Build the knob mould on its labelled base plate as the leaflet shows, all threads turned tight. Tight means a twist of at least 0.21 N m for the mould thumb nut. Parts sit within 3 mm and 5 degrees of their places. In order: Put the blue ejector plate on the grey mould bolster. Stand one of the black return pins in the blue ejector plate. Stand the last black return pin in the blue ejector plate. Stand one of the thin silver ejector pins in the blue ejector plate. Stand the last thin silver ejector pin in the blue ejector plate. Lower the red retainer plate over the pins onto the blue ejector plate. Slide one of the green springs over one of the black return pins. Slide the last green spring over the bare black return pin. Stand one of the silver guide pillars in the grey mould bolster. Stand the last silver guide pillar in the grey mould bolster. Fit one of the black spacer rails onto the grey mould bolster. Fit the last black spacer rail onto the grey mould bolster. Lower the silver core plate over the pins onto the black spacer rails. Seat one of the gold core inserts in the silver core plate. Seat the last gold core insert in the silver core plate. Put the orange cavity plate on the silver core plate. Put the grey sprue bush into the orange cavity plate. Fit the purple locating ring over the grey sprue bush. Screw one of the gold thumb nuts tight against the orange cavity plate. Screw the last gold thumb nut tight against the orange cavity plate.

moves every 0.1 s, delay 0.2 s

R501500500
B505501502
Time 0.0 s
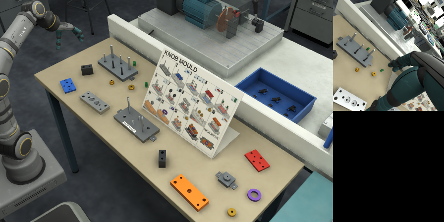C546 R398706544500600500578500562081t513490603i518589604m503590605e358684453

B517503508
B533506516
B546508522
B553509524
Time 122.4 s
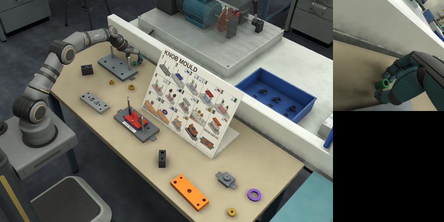C546 R454784613500600500600500507023t512520604i518555606m503557605e388718544

Rt500504500i500494500m500495500
Rt500504500i500494500m500495500
Rt500505500i500495500m500495500
Rt501500500i500499499m500494500
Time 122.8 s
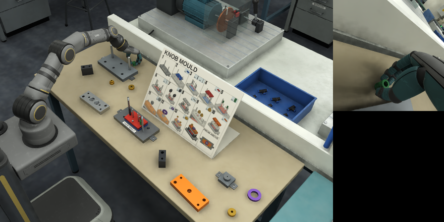C546 R454784613500600500600500507013t512524605i518549606m503550605e388718544

R500497499m500494500
R501487498t500502500i500498499m500496500
R502474496500499501500t500509498i500493499m500500499
R506460489t500513497i500491498m500500499
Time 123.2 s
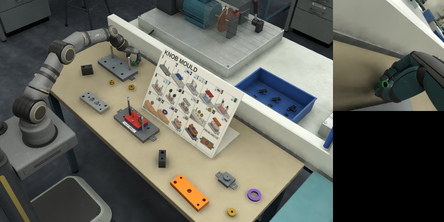C546 R454783613500600500600500507011t513523605i518548606m503545606e388718544

R510453480500498500500
R517452470500497500500m500498498
R521456464500496500500t502510497
R520462456499496500500t502511497i498491497m501497498
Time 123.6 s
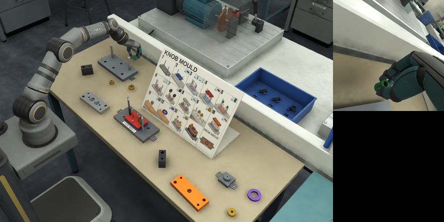C546 R457767607500600500600500509008t512526605i519547606m503546606e388709537

R515466451499495500500t502511497
R509470446500495500500t502512496i498490496m501496498
R505473443500494500500
R502478441500494500500
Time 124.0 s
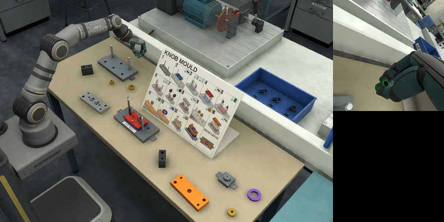C546 R463754590500600500599500515008t513526605i518547606m504546605e386698525

R500481440499494501500
R498485439499494501500
R497488439499494501500
R495491438500494500500
